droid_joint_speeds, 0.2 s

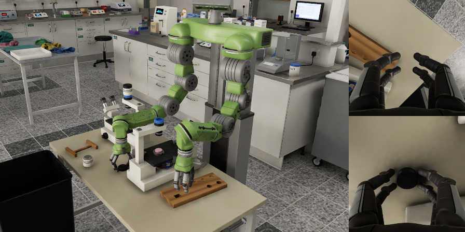R joints 0 -16 50 56 144 110 -22, 465 -198 15, 0 0 -100, -97 24 0, 50, tips 19 -33 147, 18 33 146, -18 33 146, -18 -33 146. L joints 15 -20 67 66 121 146 -44, 453 297 162, 0 0 -100, 87 50 0, 27, tips 18 21 146, 18 -22 146, -18 -22 146, -18 22 147. Torso joints 714. Base. Camera 1222 1183 976, -58 -72 -39, -78 62 2

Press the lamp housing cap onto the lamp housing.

[0.00, 0.01, 0.00, -0.01, 0.00, 0.00, 0.00, 0.67, 0.000, 0.028, 0.000, 0.000, -0.028, 0.000, 0.000, -0.028, 0.000, 0.000, 0.029, 0.000, 0.00, 0.01, 0.00, 0.00, 0.00, 0.00, 0.00, 0.79, 0.000, 0.000, 0.000, 0.000, 0.000, 0.000, 0.000, 0.000, 0.000, 0.000, 0.000, 0.000, 0.000, 0.000, 0.000, 0.00]
